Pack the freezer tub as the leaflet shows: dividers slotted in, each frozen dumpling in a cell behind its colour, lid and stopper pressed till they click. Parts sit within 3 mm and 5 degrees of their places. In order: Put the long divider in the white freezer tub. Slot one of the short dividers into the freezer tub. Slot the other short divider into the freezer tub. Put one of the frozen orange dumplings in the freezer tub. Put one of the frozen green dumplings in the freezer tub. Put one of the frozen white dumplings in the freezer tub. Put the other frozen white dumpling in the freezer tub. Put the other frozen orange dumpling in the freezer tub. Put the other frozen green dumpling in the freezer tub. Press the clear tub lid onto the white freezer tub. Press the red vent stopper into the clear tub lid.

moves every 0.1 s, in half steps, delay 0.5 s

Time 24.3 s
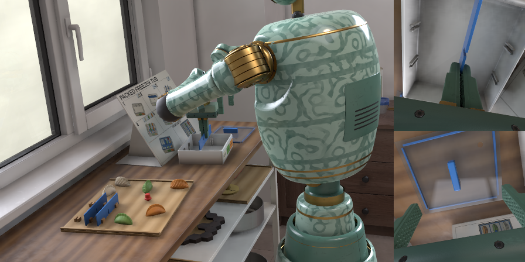C518 R517658799500600500461500408110e588599788 L495668746502600505403500525002e471616675

L500508500496500501500e501488510
L502508499496500501500e498488509
L502510499e499496504
L499512498
L500510500
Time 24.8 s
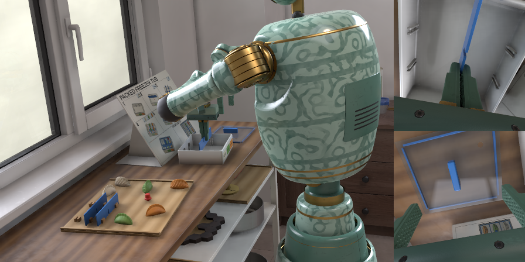C518 R517658799500600500461500408110e588599788 L495671747501600502403500525002e472617677

L502510499
L502510499
L499510498
L499512498
L499512498
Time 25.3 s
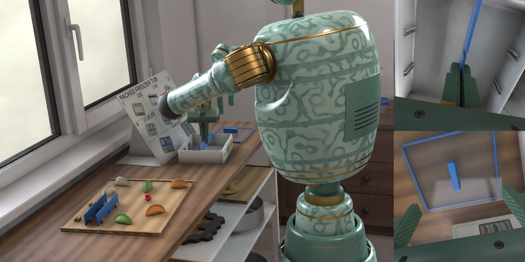C518 R517658799500600500461500408110e588599788 L495674747500600499403501525002e472616678

L500510500
L500510500
L500510500
L499512498
L499512498
